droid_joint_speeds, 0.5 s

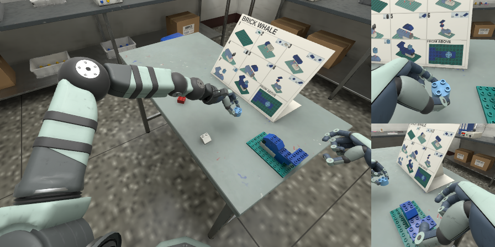R joints 154 84 39 125 41 -5 -20, 470 -238 949, 10 71 -70, 99 -13 0, 28, tips 13 11 91, 13 67 91, 5 37 62, -8 34 56. L joints 113 23 48 84 4 -8 -7, 614 -12 883, -12 -70 -70, -99 16 0, 16, tips 12 -18 105, 13 -58 105, 5 -37 55, -8 -35 49. Torso joints 603. Base. Camera 128 24 1333, 62 21 -76, 32 -95 0

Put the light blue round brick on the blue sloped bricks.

[0.00, 0.00, 0.00, 0.00, 0.00, 0.00, 0.00, 0.65, 0.000, 0.000, 0.000, 0.000, 0.000, 0.000, 0.000, 0.000, 0.000, 0.000, 0.000, 0.000, 0.02, -0.39, 0.14, -0.15, -0.11, -0.40, -0.09, 0.98, 0.000, 0.000, 0.000, 0.000, 0.000, 0.000, 0.000, 0.000, 0.000, 0.000, 0.000, 0.000, 0.000, 0.000, 0.000, 0.000]
